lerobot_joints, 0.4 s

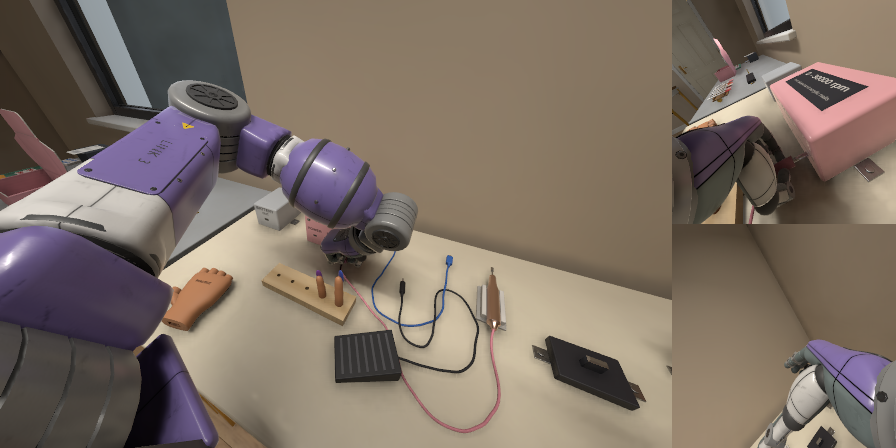R joints 128 68 -35 139 -102 88 -52, 433 -163 410, 53 73 -43, 81 -59 0, 96, tips 15 -12 123, 21 106 124, 4 106 125, -13 107 122. L joints 143 48 -127 117 -106 99 -6, 476 302 19, 21 5 -98, 23 -97 0, 2, tips 17 -34 106, 18 -58 108, 7 -45 63, -10 -43 56. Torso joints 307. Base. Head 43 36. Camera 182 59 404, 59 55 -58, 68 -73 0
{"right_j1.pos": 128.0, "right_j2.pos": 68.2, "right_j3.pos": -34.6, "right_j4.pos": 139.0, "right_j5.pos": -102.5, "right_j6.pos": 88.4, "right_j7.pos": -52.2, "right_grip.pos": 100, "right_thumb_x.pos": 14.9, "right_thumb_y.pos": -12.0, "right_thumb_z.pos": 123.1, "right_index_x.pos": 21.1, "right_index_y.pos": 105.6, "right_index_z.pos": 124.2, "right_middle_x.pos": 3.9, "right_middle_y.pos": 106.3, "right_middle_z.pos": 125.3, "right_ring_x.pos": -12.6, "right_ring_y.pos": 106.7, "right_ring_z.pos": 121.6, "left_j1.pos": 143.0, "left_j2.pos": 48.2, "left_j3.pos": -126.6, "left_j4.pos": 116.6, "left_j5.pos": -105.8, "left_j6.pos": 99.4, "left_j7.pos": -5.9, "left_grip.pos": 3, "left_thumb_x.pos": 17.4, "left_thumb_y.pos": -33.9, "left_thumb_z.pos": 105.8, "left_index_x.pos": 18.4, "left_index_y.pos": -57.7, "left_index_z.pos": 107.9, "left_middle_x.pos": 6.6, "left_middle_y.pos": -45.1, "left_middle_z.pos": 62.6, "left_ring_x.pos": -10.0, "left_ring_y.pos": -43.3, "left_ring_z.pos": 55.8, "t1.pos": 306.7, "forward.pos": 0.0, "left.pos": 0.0, "turn_left.pos": 0.0, "pan.pos": 42.9, "tilt.pos": 35.8}

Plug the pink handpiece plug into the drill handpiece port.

{"right_j1.pos": 127.9, "right_j2.pos": 68.0, "right_j3.pos": -34.8, "right_j4.pos": 138.9, "right_j5.pos": -102.7, "right_j6.pos": 88.4, "right_j7.pos": -52.3, "right_grip.pos": 100, "right_thumb_x.pos": 14.9, "right_thumb_y.pos": -12.0, "right_thumb_z.pos": 123.1, "right_index_x.pos": 21.1, "right_index_y.pos": 105.6, "right_index_z.pos": 124.3, "right_middle_x.pos": 3.9, "right_middle_y.pos": 106.3, "right_middle_z.pos": 125.3, "right_ring_x.pos": -12.6, "right_ring_y.pos": 106.7, "right_ring_z.pos": 121.6, "left_j1.pos": 141.7, "left_j2.pos": 46.3, "left_j3.pos": -125.5, "left_j4.pos": 111.4, "left_j5.pos": -102.9, "left_j6.pos": 100.0, "left_j7.pos": -4.8, "left_grip.pos": 0, "left_thumb_x.pos": 19.2, "left_thumb_y.pos": -46.1, "left_thumb_z.pos": 99.6, "left_index_x.pos": 21.4, "left_index_y.pos": -43.7, "left_index_z.pos": 99.9, "left_middle_x.pos": 6.6, "left_middle_y.pos": -44.9, "left_middle_z.pos": 63.0, "left_ring_x.pos": -10.0, "left_ring_y.pos": -43.0, "left_ring_z.pos": 55.8, "t1.pos": 306.8, "forward.pos": -0.2, "left.pos": 0.0, "turn_left.pos": 0.0, "pan.pos": 42.8, "tilt.pos": 35.8}
